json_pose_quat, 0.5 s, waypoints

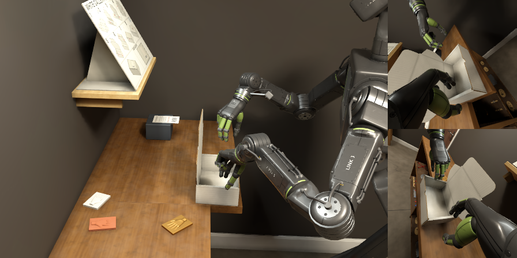R 472 -64 937, 5 9 -99, 41 90 10, 50, tips 15 14 124, 24 79 125, 6 79 126, -10 41 66, -22 39 60. L 425 186 900, 33 8 -94, -43 90 -7, 47, tips 15 -16 124, 24 -78 126, 6 -77 125, -10 -41 66, -21 -39 59. Base. Camera 205 1295 1593, 26 -87 -42, -95 -30 3
{"right": {"position": [0.472, -0.064, 0.937], "rotation": [0.017, 0.213, 0.976, 0.050], "gripper": 0.050, "thumb": [0.015, 0.014, 0.124], "index": [0.024, 0.079, 0.125], "middle": [0.006, 0.079, 0.126], "ring": [-0.010, 0.041, 0.066], "little": [-0.022, 0.039, 0.060]}, "left": {"position": [0.425, 0.186, 0.900], "rotation": [0.171, -0.223, 0.960, 0.002], "gripper": 0.047, "thumb": [0.015, -0.016, 0.124], "index": [0.024, -0.078, 0.126], "middle": [0.006, -0.077, 0.125], "ring": [-0.010, -0.041, 0.066], "little": [-0.021, -0.039, 0.059]}, "base": [0.000, 0.000, 0.000]}

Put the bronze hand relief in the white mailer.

{"right": {"index": [0.023, 0.079, 0.125]}, "left": {"gripper": 0.072, "thumb": [0.015, 0.012, 0.123], "index": [0.015, -0.106, 0.124], "middle": [0.006, -0.043, 0.079], "ring": [-0.010, -0.041, 0.065]}}
